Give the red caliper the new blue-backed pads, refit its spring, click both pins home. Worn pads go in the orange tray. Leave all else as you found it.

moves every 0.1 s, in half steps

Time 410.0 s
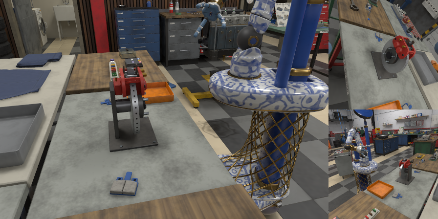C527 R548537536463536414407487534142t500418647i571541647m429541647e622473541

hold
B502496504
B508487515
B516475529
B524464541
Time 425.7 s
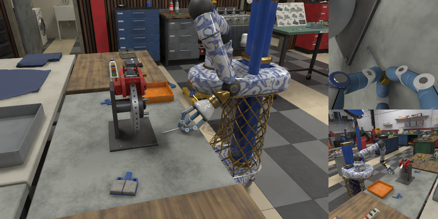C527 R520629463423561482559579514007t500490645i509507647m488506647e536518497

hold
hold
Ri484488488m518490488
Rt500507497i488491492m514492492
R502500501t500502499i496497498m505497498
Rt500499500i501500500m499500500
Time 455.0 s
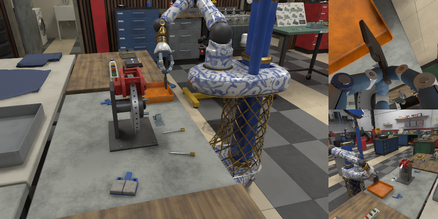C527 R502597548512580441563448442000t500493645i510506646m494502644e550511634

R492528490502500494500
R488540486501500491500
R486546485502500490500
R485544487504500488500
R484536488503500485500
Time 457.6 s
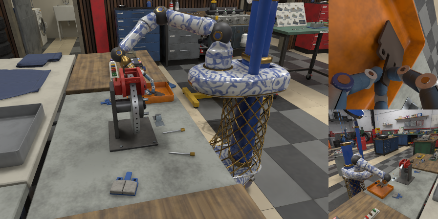C527 R483624540566572481537447424004t500491646i510509646m492501645e496535596

R486528492514488498500i489490493m509499495
R491524496510490500500
hold
R498506499502498504500
hold
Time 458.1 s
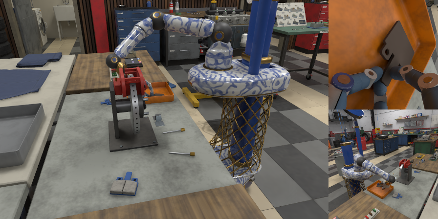C527 R481629539570571492540452422008t500491647i512512647m490500646e492540587

hold
Ri486488493m510498495
R497502500t500503497i491491495m505501497
R496502499t500493499i500496498m496506500
R496500499t500487500i507500499m490510501
Rt500486501i508500500m489510502
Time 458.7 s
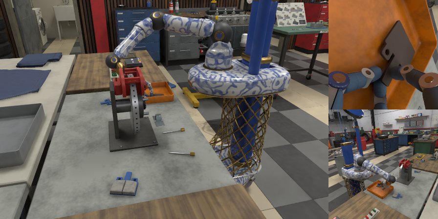C527 R481629539569572493541452422013t500487645i513511646m487503645e492540587

R497500500t500486502i509501500m491510501
R497500500t500487503i504501501m494508501
R497500500t500487503i501500500m496506500
R497502500t500487504m500501500
R496502502t500488504m502498500
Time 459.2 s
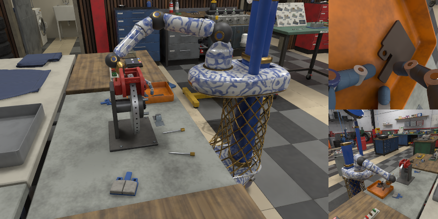C527 R480628538569572493541453422031t500480644i520512647m477515647e492539587

Rt500488505m503497500
Rt500487505
hold
Rt500487504
R499502502t500493503i499499500m501499500
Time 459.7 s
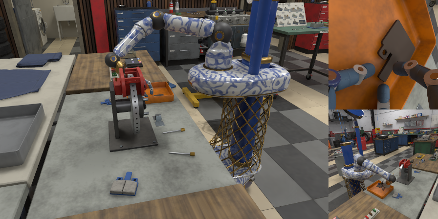C527 R480628538569572493541453422029t500479645i520512647m480512647e492539586

R502486501t500499501i495497498m505497498
R504464501t500505499i490494496m510494496
R506436495495498504500t500514494i484491492m516491492
R505418482490494508500t500515493i484491491m516491491
R499412453481484516500t500496502i507504503m493504503e518444503
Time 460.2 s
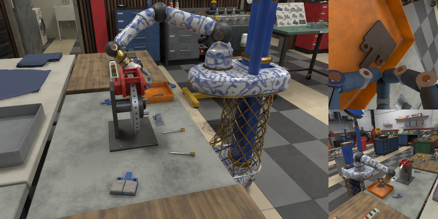C527 R480613536565575491547451426000t500489641i506503640m494503640e495530589

R490414424473476525500m488507506e515450493
R484416411469472530500i511507506e513454485
R482416407465470532500
R484416405463470532500
R485418406464470534500
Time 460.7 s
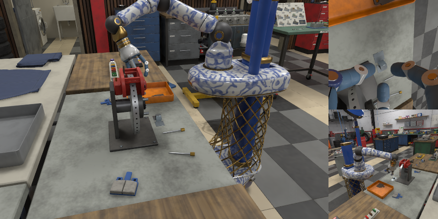C527 R475590510544588480578452460025t500479646i518510646m482510646e499517584

R484422408465472532500
R484424411467472530500
R485428416468474529500
R486430419468474529500
R485430421468474529500e498498482
